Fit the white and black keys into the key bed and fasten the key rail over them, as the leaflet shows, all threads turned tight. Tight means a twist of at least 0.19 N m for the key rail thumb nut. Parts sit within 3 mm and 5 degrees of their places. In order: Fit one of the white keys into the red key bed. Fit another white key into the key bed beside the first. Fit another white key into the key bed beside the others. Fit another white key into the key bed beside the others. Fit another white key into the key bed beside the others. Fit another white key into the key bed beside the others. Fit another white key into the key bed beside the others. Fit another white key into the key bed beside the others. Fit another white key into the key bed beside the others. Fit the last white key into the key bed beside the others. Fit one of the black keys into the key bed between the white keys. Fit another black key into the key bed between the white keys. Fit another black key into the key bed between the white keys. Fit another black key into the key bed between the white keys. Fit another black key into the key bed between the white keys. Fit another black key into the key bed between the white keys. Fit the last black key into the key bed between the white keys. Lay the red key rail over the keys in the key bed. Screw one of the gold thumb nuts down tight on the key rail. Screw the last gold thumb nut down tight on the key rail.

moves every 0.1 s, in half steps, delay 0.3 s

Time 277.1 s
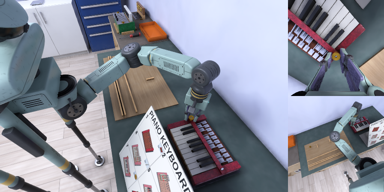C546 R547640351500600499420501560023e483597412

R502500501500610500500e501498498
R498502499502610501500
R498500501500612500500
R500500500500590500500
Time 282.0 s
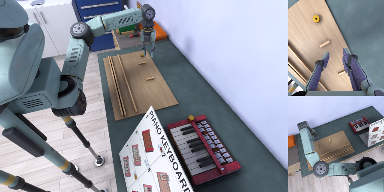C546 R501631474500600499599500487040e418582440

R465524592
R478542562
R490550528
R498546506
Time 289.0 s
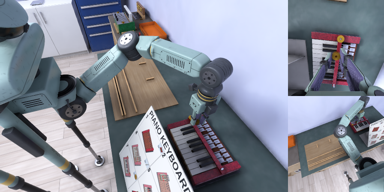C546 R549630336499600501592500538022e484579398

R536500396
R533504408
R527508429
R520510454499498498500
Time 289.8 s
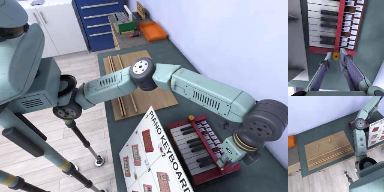C546 R562631298499600500592500539022e497585358

R500506500
R500504500
hold
hold
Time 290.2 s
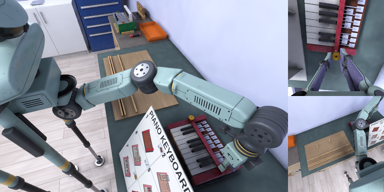C546 R563634296500600500592500539022e498587357

hold
R498506501
R498514501500502500500
R499518502
R500518500
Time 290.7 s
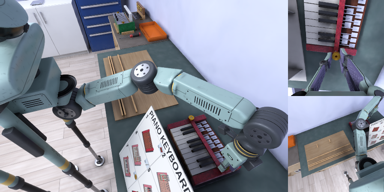C546 R563634296500600500592500539022e498587357

R500516500
R500514500
hold
R499502502
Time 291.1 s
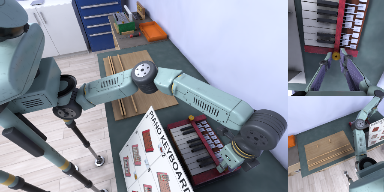C546 R563638296500600500592500538022e498588359

hold
hold
R499502502500500500505
hold
R499502502500524500500
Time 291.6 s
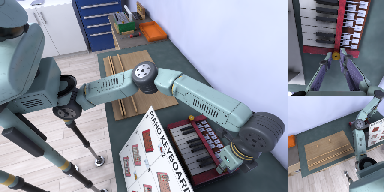C546 R563639296500600500592500538022e499589359

R499502502500568500500
R499502502502602501500
R499502502502614501500
R499502502500618500500
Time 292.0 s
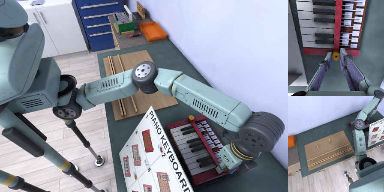C546 R563639296500600500596500527022e499589359

R499502502500614500500
R499502502500616500500
R499502502500616500500
R499502502500618500500
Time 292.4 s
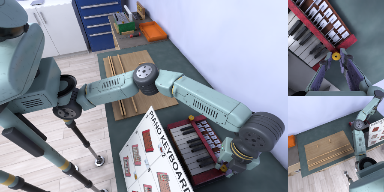C546 R563639296500600500586500449022e499591359

R499502502500618500500
R499502502500618500500
R499502502502618501500
R499502502502616501500
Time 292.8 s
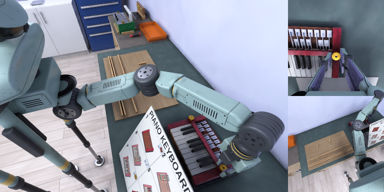C546 R563639296500600500521500402022e500593360

R499502502502616501500
R499502502499616502500
R499502502501618502500
R499502502502616501500
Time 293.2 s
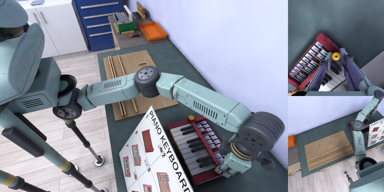C546 R563639296501600500442500418022e501594360

R499502502500620500500
R499502502500618500500
R499502502500616500500
R499502502502618501500
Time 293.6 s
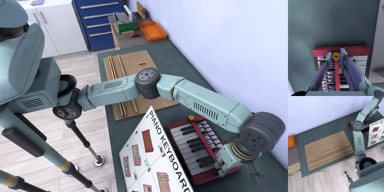C546 R563639296500600500401500488022e501596359

R499502502502618501500
R499502502500614500500
R499502502500616500500
R498502501500616500500
